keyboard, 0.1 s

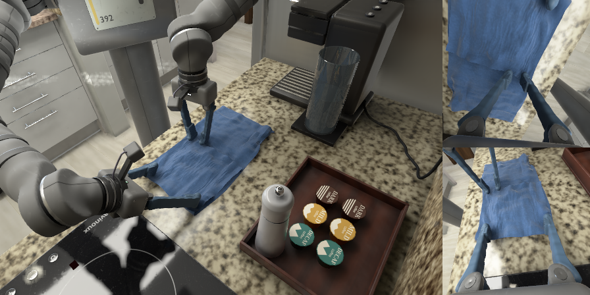R -129 502 374, 50 64 59, 76 0 -65, 123. L -81 505 530, -3 100 -7, -87 1 50, 19. Camera 521, -3 72 69, 100 4 0

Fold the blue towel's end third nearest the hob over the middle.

R> x1 L> d9 r7 w4 i1 e1 l1 z4
